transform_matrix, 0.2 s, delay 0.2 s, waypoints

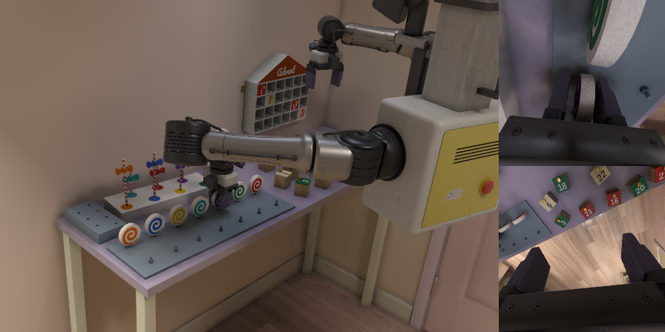R 544 -59 348, 0 0 -100, 0 -100 0, 94. L 461 342 37, 0 0 -100, -96 -28 0, 31. Base. Camera -728 986 764, 78 -48 -41, -50 -86 7
right matrix: 1.000 0.000 0.000 0.544 0.000 -1.000 0.000 -0.059 0.000 0.000 -1.000 0.348; gripper: 0.094
left matrix: 0.278 -0.961 0.000 0.461 -0.961 -0.278 -0.001 0.342 0.001 0.000 -1.000 0.037; gripper: 0.031
base: 0.000 0.000 0.000

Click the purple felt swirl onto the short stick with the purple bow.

right matrix: 1.000 0.000 0.000 0.543 0.000 -1.000 0.000 -0.059 0.000 0.000 -1.000 0.348
left matrix: 0.266 -0.964 -0.001 0.461 -0.964 -0.266 -0.003 0.342 0.003 0.002 -1.000 0.037; gripper: 0.009
